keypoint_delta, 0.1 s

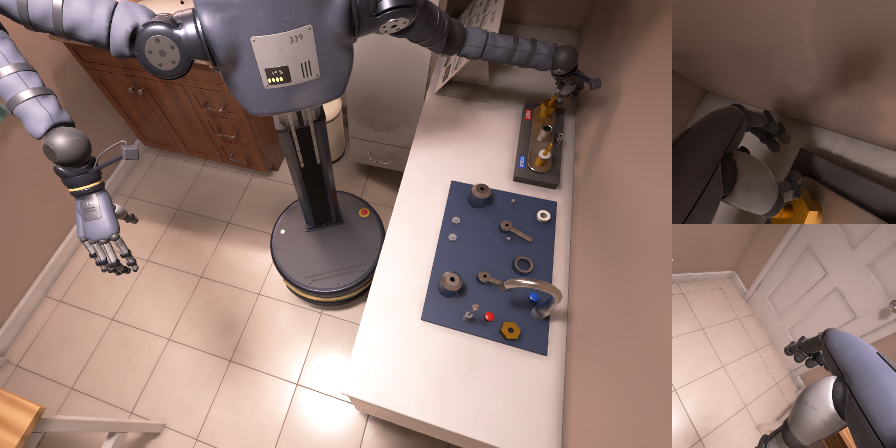R -493 686 355, 0 100 0, 21 0 -98, 96, tips 15 -12 123, 21 106 124, 4 106 125, -13 107 122, -28 104 102. L 642 918 923, 0 100 0, -82 0 -57, 34, tips 18 -35 121, 24 -85 125, 6 -84 125, -10 -40 66, -21 -39 59. Base. Camera 1011, -7 87 48, 100 8 0

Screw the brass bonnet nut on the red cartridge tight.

R498502497500499500500500500t500500500 L474505503472501481525501521t511535502m500499500r500500500l500500500 B500500499
